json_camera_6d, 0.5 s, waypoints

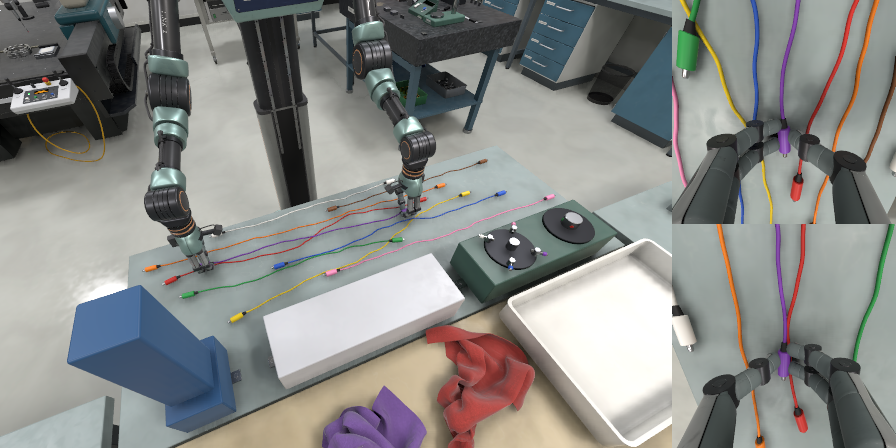R -366 108 847, 3 65 76, 34 71 -62, 6, tips 0 -12 145, 12 11 146, -12 11 146. L 218 -46 956, 3 65 76, -38 -69 61, 6, tips 0 12 144, 12 -11 146, -12 -11 146. Base. Camera 1571, -3 -65 -76
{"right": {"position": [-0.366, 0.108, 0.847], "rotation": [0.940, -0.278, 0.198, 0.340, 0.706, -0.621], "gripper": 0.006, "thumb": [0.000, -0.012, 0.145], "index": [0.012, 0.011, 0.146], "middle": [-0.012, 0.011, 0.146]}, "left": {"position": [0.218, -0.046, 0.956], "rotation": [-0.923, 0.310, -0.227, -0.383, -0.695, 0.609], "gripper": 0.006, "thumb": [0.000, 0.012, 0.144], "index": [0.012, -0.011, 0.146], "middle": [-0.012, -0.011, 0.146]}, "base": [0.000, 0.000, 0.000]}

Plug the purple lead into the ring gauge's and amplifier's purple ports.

{"right": {"position": [-0.357, 0.088, 0.831], "rotation": [0.937, -0.288, 0.200, 0.349, 0.710, -0.612], "gripper": 0.000, "thumb": [0.000, 0.013, 0.130], "index": [0.012, -0.010, 0.136], "middle": [-0.012, -0.010, 0.136]}, "left": {"position": [0.213, -0.051, 0.947], "rotation": [-0.930, 0.299, -0.215, -0.367, -0.701, 0.611], "gripper": 0.000, "thumb": [0.000, -0.006, 0.135], "index": [0.012, 0.003, 0.140], "middle": [-0.012, 0.003, 0.140]}, "base": [0.000, 0.000, 0.000]}
